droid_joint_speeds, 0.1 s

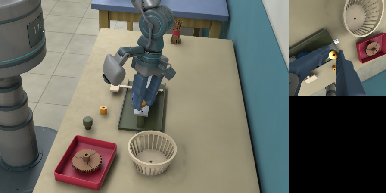R joints 27 59 82 -16 43 -152, 568 -324 99, -13 -14 -98, -67 -72 19, 23. Torso joints 256. Camera 656 -1173 771, -7 80 -60, 99 12 5

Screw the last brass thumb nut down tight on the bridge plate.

[-0.01, 0.05, -0.01, -0.01, -0.04, 0.02, 1.00, 0.000]
